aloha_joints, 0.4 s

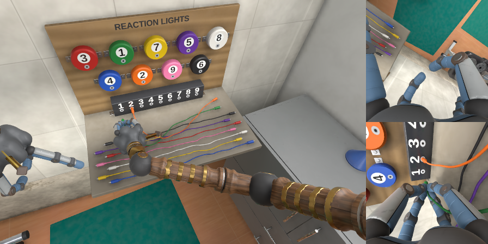R joints -4 35 -60 79 -34 -63 -65, 822 190 59, 94 8 -34, -30 68 -67, 2, tips 0 -10 179, 10 0 180, 0 11 179, -11 1 180. L joints 79 88 -86 111 90 -94 22, 579 478 235, 0 0 -100, -98 18 0, 19, tips 0 20 163, 146 0 158, -1 -19 162, -146 0 158. Torso joints 394. Base. Camera 169 184 821, 60 -24 -77, -33 -94 4
[1.379, 1.540, -1.498, 1.940, 1.571, -1.646, 0.383, 0.10, 0.000, 0.020, 0.163, 0.146, 0.000, 0.158, -0.001, -0.019, 0.162, -0.146, 0.000, 0.158, -0.071, 0.614, -1.054, 1.376, -0.587, -1.105, -1.126, 0.01, 0.000, -0.010, 0.179, 0.010, 0.000, 0.180, 0.000, 0.011, 0.179, -0.011, 0.001, 0.180, 0.394, 0.000, 0.000, 0.000]

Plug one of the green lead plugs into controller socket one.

[1.379, 1.541, -1.498, 1.943, 1.573, -1.649, 0.385, 0.10, 0.000, 0.019, 0.163, 0.145, 0.000, 0.158, -0.001, -0.019, 0.163, -0.147, 0.000, 0.157, -0.189, 0.715, -0.995, 1.138, -0.613, -1.099, -0.984, 0.00, 0.000, 0.000, 0.174, -0.004, 0.000, 0.172, 0.000, -0.003, 0.171, 0.005, 0.000, 0.171, 0.394, 0.000, 0.000, 0.000]
